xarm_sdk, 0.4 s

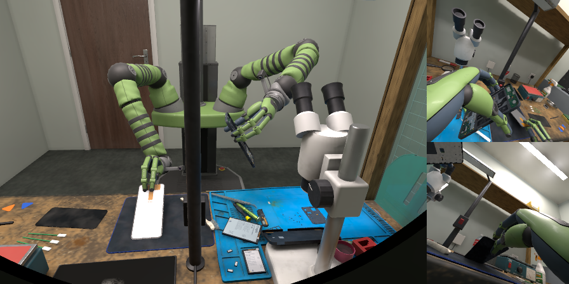R 854 -141 46, 97 -1 -24, 24 -8 97, 0, tips 15 37 147, 24 51 144, 6 53 143. L 813 91 206, 17 -83 -53, -98 -11 -14, 79, tips 14 5 146, 23 -89 144, 6 -90 144. Camera 1431 -2 440, -92 6 -39, 6 100 1
right.set_servo_cartesian([853.6, -141.0, 46.3, 103.9, -4.2, 88.5])
right.set_gripper_position(3)
right.move_thumb(15.0, 36.9, 146.8)
right.move_index(23.9, 51.2, 144.5)
right.move_middle(5.9, 53.4, 143.4)
left.set_servo_cartesian([812.8, 91.3, 205.7, -165.6, -56.8, -95.5])
left.set_gripper_position(571)
left.move_thumb(14.4, 4.9, 145.6)
left.move_index(23.0, -89.3, 144.0)
left.move_middle(6.0, -89.7, 144.3)

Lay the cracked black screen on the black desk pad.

right.set_servo_cartesian([852.6, -141.3, 39.7, 105.0, -4.2, 88.5])
right.set_gripper_position(0)
right.move_thumb(17.0, 56.2, 143.7)
right.move_index(19.0, 33.9, 136.4)
right.move_middle(5.5, 42.1, 137.8)
left.set_servo_cartesian([812.9, 91.2, 205.9, -165.7, -56.8, -95.5])
left.set_gripper_position(464)
left.move_thumb(15.0, -11.6, 148.6)
left.move_index(21.9, -72.0, 142.1)
left.move_middle(5.5, -81.1, 143.1)
